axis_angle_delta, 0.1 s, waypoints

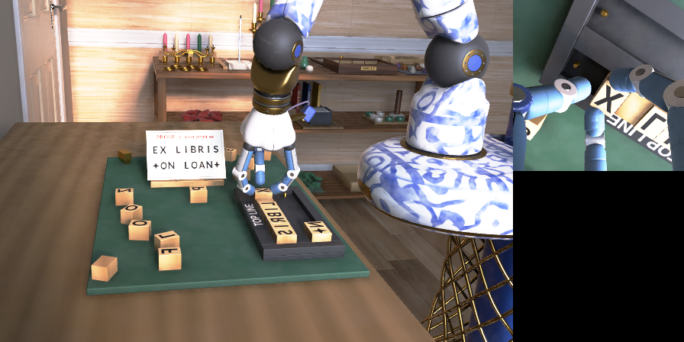R 425 56 55, 0 -24 -97, 0 97 -24, 23, tips 0 -16 143, 20 7 145, -21 8 145. Base. Camera 624 927 377, -20 -93 -32, -98 20 5

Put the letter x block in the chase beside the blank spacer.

position: -0.1 0.4 -0.5; rotation: -0.14 0.99 0.03 0.3; gripper: 0.9; thumb: 0.0 0.0 0.1; index: -0.9 -0.1 -0.3; middle: 0.9 -0.1 -0.3
base: 0.0 0.0 0.0
